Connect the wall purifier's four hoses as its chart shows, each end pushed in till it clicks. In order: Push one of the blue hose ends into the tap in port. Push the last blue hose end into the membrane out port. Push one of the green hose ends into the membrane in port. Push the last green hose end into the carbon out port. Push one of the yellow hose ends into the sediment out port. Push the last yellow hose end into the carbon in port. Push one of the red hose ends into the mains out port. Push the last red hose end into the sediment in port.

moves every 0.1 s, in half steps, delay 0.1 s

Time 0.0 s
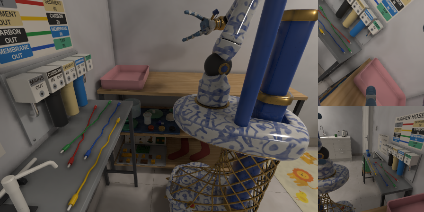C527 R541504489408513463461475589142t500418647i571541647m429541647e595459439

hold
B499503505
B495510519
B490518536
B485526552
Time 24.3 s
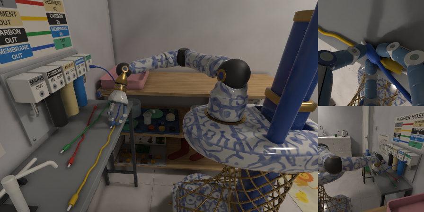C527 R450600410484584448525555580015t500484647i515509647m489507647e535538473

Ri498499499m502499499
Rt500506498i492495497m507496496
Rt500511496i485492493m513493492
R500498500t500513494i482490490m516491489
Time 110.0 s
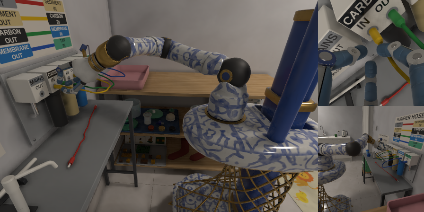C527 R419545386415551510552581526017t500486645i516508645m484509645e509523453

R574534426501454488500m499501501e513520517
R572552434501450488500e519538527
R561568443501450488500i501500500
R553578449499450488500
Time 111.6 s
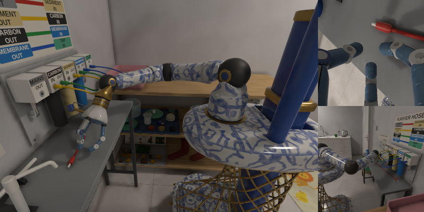C527 R436592361481566428514575565027t500479647i519511646m481511647e513554455

R481506517
R492506506502498500500
R498504502500498500500
hold
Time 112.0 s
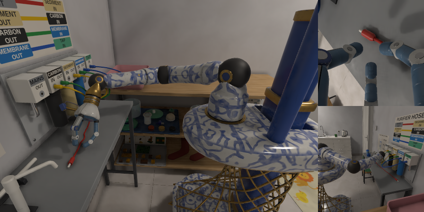C527 R430594366488566426510575565027t500479647i519511646m481511647e509556451

hold
hold
R497504488
R491510474
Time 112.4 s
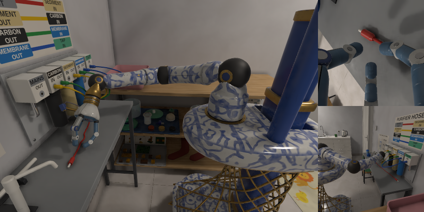C527 R430594365488565425510576565027t500479647i519511646m481511647e509556451

R488518463
R488522461
R490524463
R492522470502500500500
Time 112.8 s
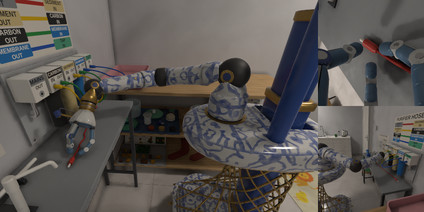C527 R428598358488565425510576565027t500479647i519511646m481511647e506557447

R497518482
R499512490500500500500
R500510496i500501501e498498498
Rm499503501
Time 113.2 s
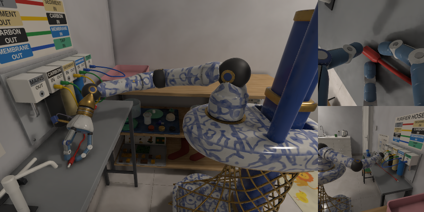C527 R427600355488566426510575565025t500479647i519509646m482508646e504558444

Ri501504501m498505501
Rt500505500i496501501m503501501
hold
Rt500505500i496501501
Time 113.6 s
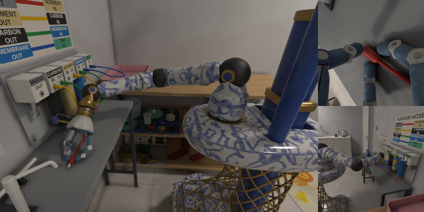C527 R427601355488566426510575565021t500481647i517507646m483507645e504557444

Rt500505500i496500501m504501501
Rt500505500i496500501m504501501
Rt500505500i495500501m504501501
Rt500505500i500503500m499503500
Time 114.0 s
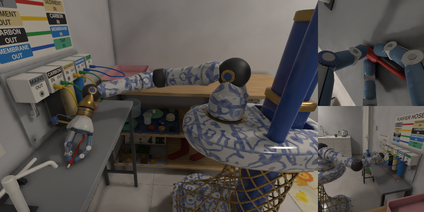C527 R427601354488566426510575565012t500487647i514505647m486505646e504557444

Rt500505500m499504500
Rt500503498i493499497m506500498
Rt500506496i487495495m512496496
R500500500t500504497i489496496m510497497
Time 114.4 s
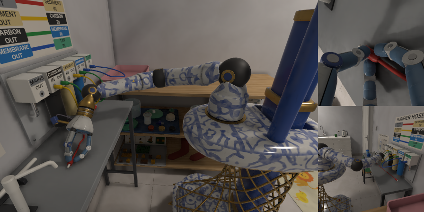C527 R427601354488566426510575565010t500490647i513505646m486505646e504557444

R500490500
R500480500t500505498i489497495m511497495
R500474504t500505498i487496494m513496494
R500474506i486495493m514495493
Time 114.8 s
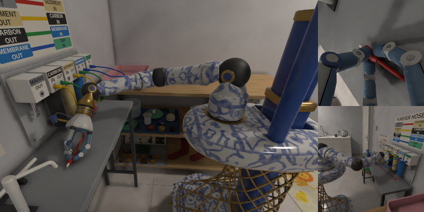C527 R427599354489566426510575565008t500492645i512505647m487505647e503556444

R500476508t500505497i485494492m515495492
R500484506i484494491m516495491
Rt500506496i483493490m517494490
Rt500507497i482493490m518494490
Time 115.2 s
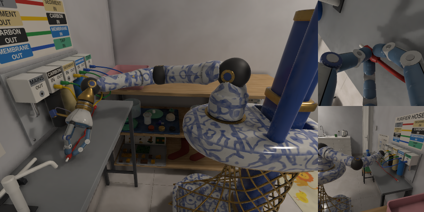C527 R427595356488566426510575565007t500492645i512505647m487504646e504554445

Rt500507496i481492489m519493489
Ri481493489
R502492494500502498500
R509478482502506498500m519494489
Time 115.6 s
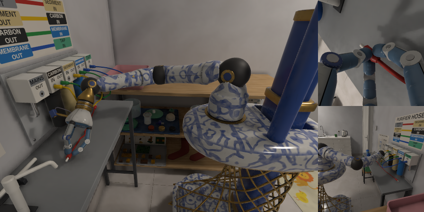C527 R427595356488566426510575565006t500493644i512504646m487504646e504554445

R516454469506514500500t500506497
R516430457508528500500
R510416460510538501500
R495420478508542500500
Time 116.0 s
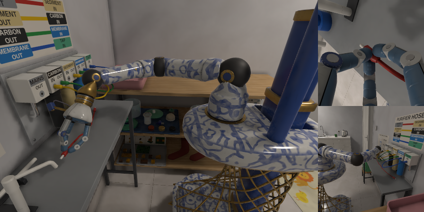C527 R429584349478569432521572566006t500493644i512504646m487504646e503544447

R480430497506544500500i480493489m520495489e502402492
R471440511504548500500e505414488
R469448518502548500500
R469454524500548500500
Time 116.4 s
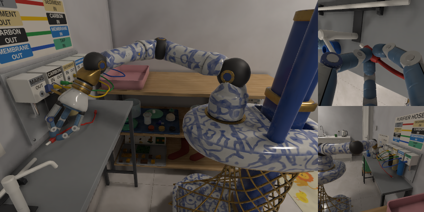C527 R424570349457573446542569559006t500493644i512504646m487505646e503523446

R473460527498548502500
R479460527498548504500
R487460527498548504500t500505498i480494489m520495489e513446485
R496460530496548504500e513452485
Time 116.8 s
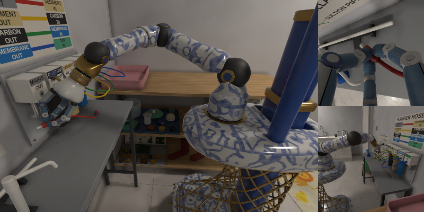C527 R419562355441571463558570542006t500493644i512504647m487505646e506509442

R502462532496548506500e515456487
R508466534496548506500i480495489e513458485
R512468533498550508500m521496489e509462480
R516468533498548508500
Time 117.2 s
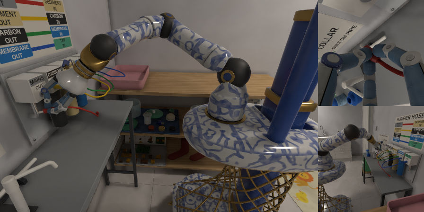C527 R419554362429568483566573517006t500493645i512505647m487505646e509499440

R514470535498548506500t500504498
R510470539498548506500
R504476532500542504500
R497486522502530502500m521495488
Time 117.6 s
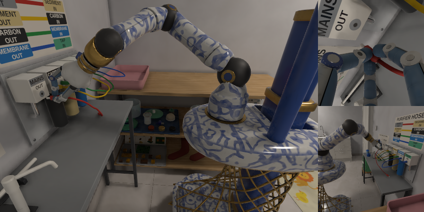C527 R421549370424565505564576496006t500493645i512505647m487505646e510492435

R489496513502520500500
R488500507500514500500t500503498
R492502502500508500500
Ri479495488
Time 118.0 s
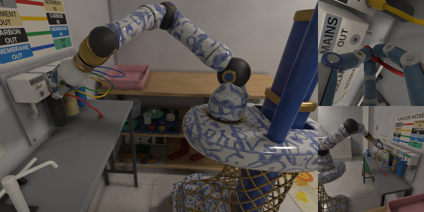C527 R419547373425564518562577486006t500493645i512505647m487505646e509491431

R500500500m522496488
Rt500503499
hold
hold
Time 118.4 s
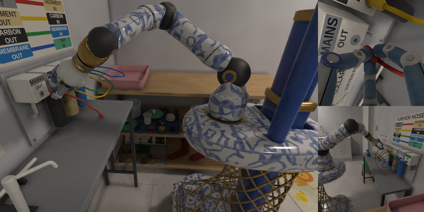C527 R419547373425564518562577485006t500493644i512505647m487505646e508491430

hold
hold
Rt500502499
Rm522496487
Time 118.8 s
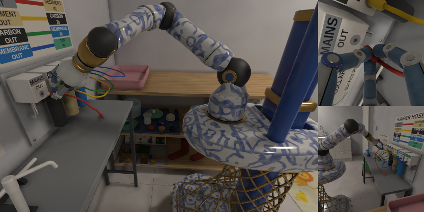C527 R419547373425564518562577486006t500493645i512505647m487505646e508491430

hold
hold
hold
hold
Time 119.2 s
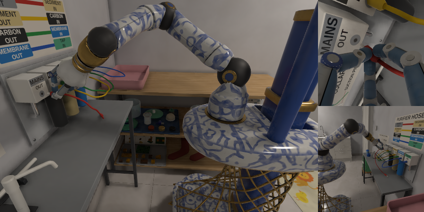C527 R419547373425564518562577486006t500493645i512505647m487505646e508491430

hold
hold
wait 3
Ri478495488
hold
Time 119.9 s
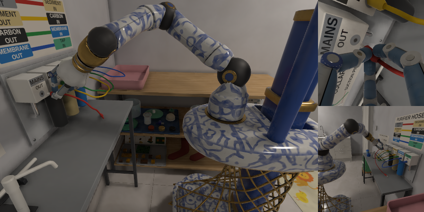C527 R419547373425564518562577486006t500493645i512505647m487505646e508491430

hold
hold
hold
hold
R490500501500502502500
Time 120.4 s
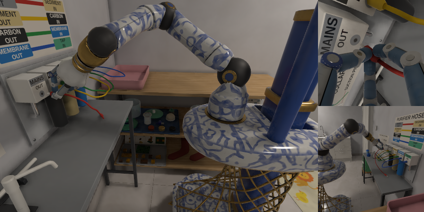C527 R419547373425564518562577486006t500493645i512505647m487505646e508491430

R482502501500504502500t500504498i474493484m526493484
R480502499i473493483m527493483
R486500499i474493484m526494484
R488498501i474494484
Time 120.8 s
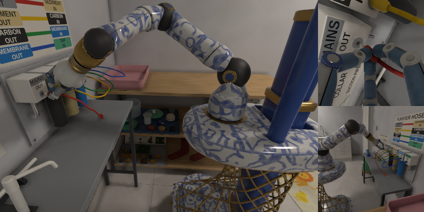C527 R416547373425563520561578484006t500493645i512505646m488505646e507492428

R488498501
R488500499
R490500501
R490500501
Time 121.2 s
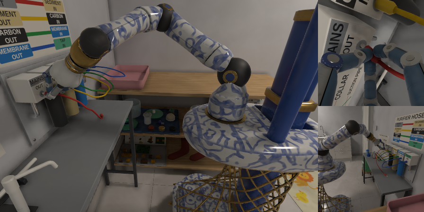C527 R414547373425563520561577484005t500494644i511506646m487505646e506493428

Ri475492484
Rm527494483
hold
hold
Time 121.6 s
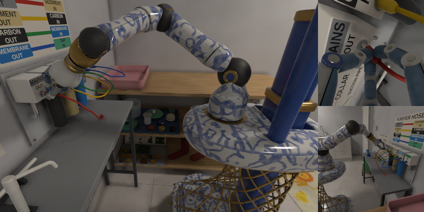C527 R414547373425563520561577484005t500495644i511507646m487506646e506493427

hold
R502502504e500504506
R510502503e504502508
R510500501
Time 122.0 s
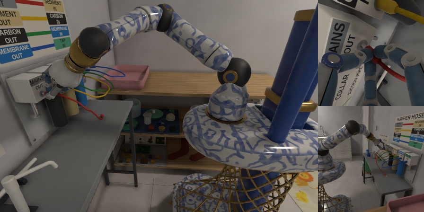C527 R414547373425563520561577484005t500494644i511507646m487506646e506493428

R506496496
R498498498
R490500499
R488500499
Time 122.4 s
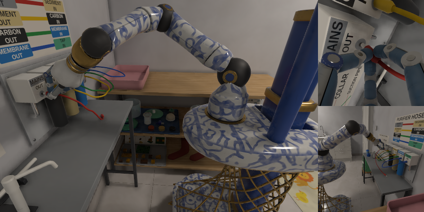C527 R415547373425563520561578484005t500494644i511506646m487506646e506493428

R490498501
R492500502
Rm527494484
hold
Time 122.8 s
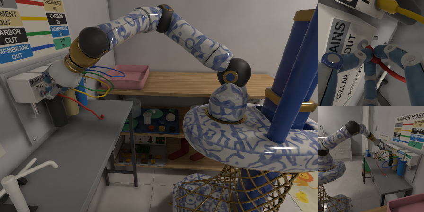C527 R414547373425563520561577484005t500495644i511507646m487506646e505493427

R494500504
Ri475491484
hold
hold
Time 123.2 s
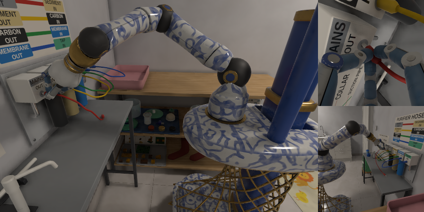C527 R414547373425563520561577484005t500495644i511507646m487506646e505493427

R502502502
R510502501
R510500499t499502499
Rt499502499
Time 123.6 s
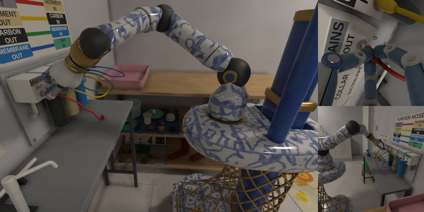C527 R415547373425563520561578484005t500494644i511506646m487506646e506493428

R498498498t499502499
R490500499i474492483
R488500501t499503499
R490500501t499503499
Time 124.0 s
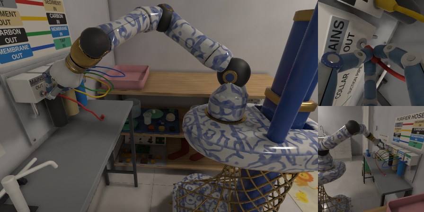C527 R415547373425563520561578484005t500494644i511506646m487505646e506493427

R494498502
Rt499502499
Rt499502499
Rt499502499
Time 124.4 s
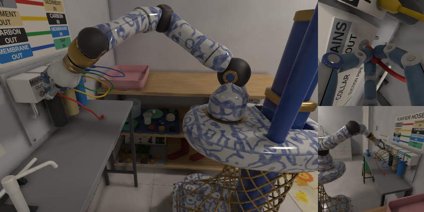C527 R413547373425563520561577485005t500494644i511506646m487506646e505493427

Rt499503499i472490481m529493482
R496500504t499504498i471489479m530492480
R496502506t499504498
R494502506t499504498
R492502506t499504498m531492480
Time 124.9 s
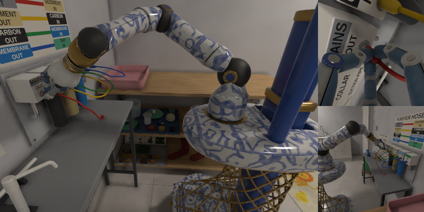C527 R413547373425563520561577485005t500494644i511506646m487506646e505493427

Rt499504498
R490502503t499504498
R490500503t499504498
R490502503t499503498
